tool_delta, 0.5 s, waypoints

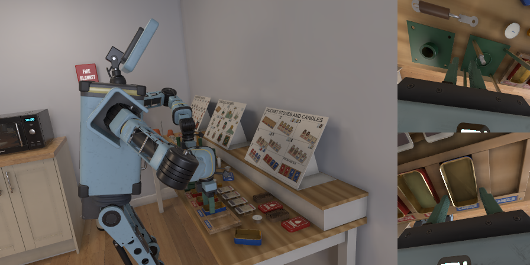R -15 548 979, 0 100 0, 32 0 -95, 64. L -95 478 1364, -1 100 -1, 34 0 -94, 23. Base. Camera 1386, -2 23 97, 99 10 0

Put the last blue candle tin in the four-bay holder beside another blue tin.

R523584468500499526500 L500500500 B500500500
